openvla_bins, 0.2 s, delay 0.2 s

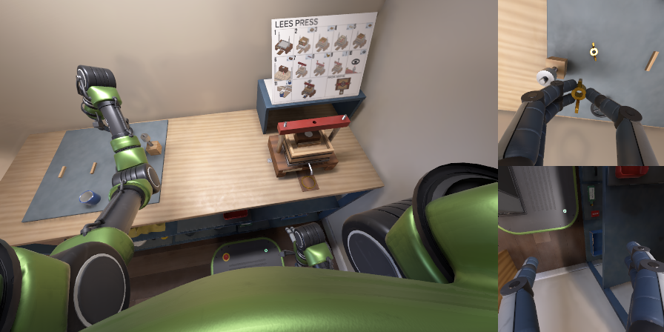R 196 356 744, -4 27 96, -15 -95 26, 126, tips 0 -75 146, 12 74 147, -12 74 147. L -543 -146 712, -1 49 87, -97 19 -12, 12, tips 0 14 144, 12 -15 146, -12 -15 146. Base. Head -9 60. Camera 1526, 0 -50 -87

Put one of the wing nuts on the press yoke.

128 128 128 128 128 128 255 128 128 128 128 128 128 128 128 128 175 124 119 132 137 160 1 128 128 128 128 128 128 128 128 128 128 128 128 128 128
